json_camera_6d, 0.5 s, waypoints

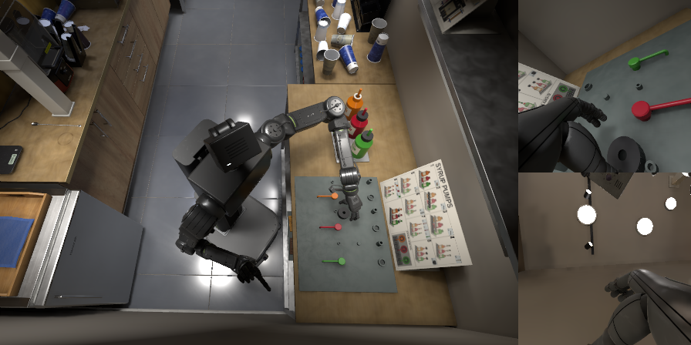R 7 341 837, 54 32 -78, -46 -66 -59, 81, tips 13 -10 103, 18 89 104, 3 90 105, -11 90 102, -24 88 86. L 401 176 1237, -5 45 89, -49 -79 38, 76, tips 13 5 105, 20 -84 105, 5 -83 105, -9 -34 55, -18 -33 50. Base. Camera 1275, -1 -42 -91
{"right": {"position": [0.007, 0.341, 0.837], "rotation": [0.704, -0.679, 0.210, -0.462, -0.661, -0.591], "gripper": 0.081, "thumb": [0.013, -0.010, 0.103], "index": [0.018, 0.089, 0.104], "middle": [0.003, 0.090, 0.105], "ring": [-0.011, 0.090, 0.102], "little": [-0.024, 0.088, 0.086]}, "left": {"position": [0.401, 0.176, 1.237], "rotation": [-0.869, 0.420, -0.261, -0.492, -0.786, 0.375], "gripper": 0.076, "thumb": [0.013, 0.005, 0.105], "index": [0.020, -0.084, 0.105], "middle": [0.005, -0.083, 0.105], "ring": [-0.009, -0.034, 0.055], "little": [-0.018, -0.033, 0.050]}, "base": [0.000, 0.000, 0.000]}

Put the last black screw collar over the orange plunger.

{"right": {"position": [0.007, 0.341, 0.837], "rotation": [0.704, -0.679, 0.210, -0.461, -0.662, -0.591], "gripper": 0.081, "thumb": [0.013, -0.010, 0.103], "index": [0.018, 0.089, 0.104], "middle": [0.003, 0.090, 0.105], "ring": [-0.011, 0.090, 0.102], "little": [-0.024, 0.088, 0.086]}, "left": {"position": [0.402, 0.191, 1.276], "rotation": [-0.865, 0.428, -0.263, -0.500, -0.786, 0.365], "gripper": 0.076, "thumb": [0.014, 0.005, 0.105], "index": [0.020, -0.083, 0.105], "middle": [0.005, -0.083, 0.105], "ring": [-0.009, -0.034, 0.056], "little": [-0.018, -0.033, 0.049]}, "base": [0.000, 0.000, 0.000]}
